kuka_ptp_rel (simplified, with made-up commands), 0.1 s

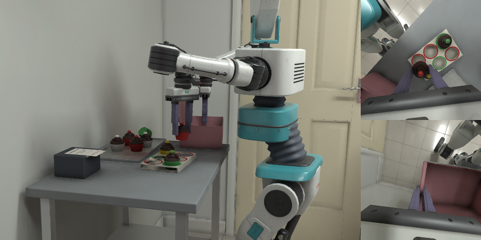R joints 117 50 -124 113 -79 72 -145, 423 -241 80, 1 0 -100, -36 93 0, 9. L joints 107 57 -101 136 -82 86 -124, 316 202 111, 1 1 -100, 36 93 1, 52. Torso joints 333. Base. Camera -401 1574 418, 46 -87 -17, -88 -47 1

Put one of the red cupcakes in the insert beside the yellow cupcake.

R: PTP_REL {A1 0.14, A2 0.04, A3 0.06, A4 0.01, A5 0.12, A6 0.14, A7 -0.04}
R: GRIP(6.2)
L: PTP_REL {A1 0.69, A2 0.01, A3 -0.32, A4 0.29, A5 0.42, A6 -0.13, A7 0.20}
L: GRIP(51.3)
SET_torso({t1 -1.2})
